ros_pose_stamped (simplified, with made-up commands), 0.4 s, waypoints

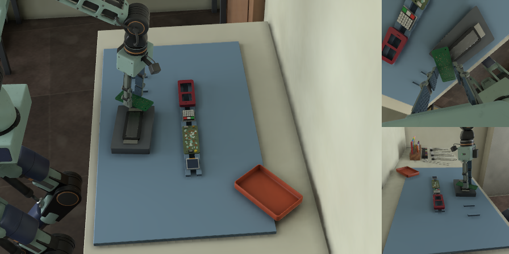R 443 32 93, -12 7 -99, -53 -85 0, 45. Camera 611 -1369 1319, 0 72 -70, 100 -2 -2
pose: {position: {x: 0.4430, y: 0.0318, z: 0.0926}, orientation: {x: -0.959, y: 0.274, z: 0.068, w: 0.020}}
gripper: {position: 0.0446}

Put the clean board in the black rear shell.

pose: {position: {x: 0.4418, y: -0.0123, z: 0.0895}, orientation: {x: -0.832, y: 0.550, z: 0.060, w: 0.038}}
gripper: {position: 0.0390}
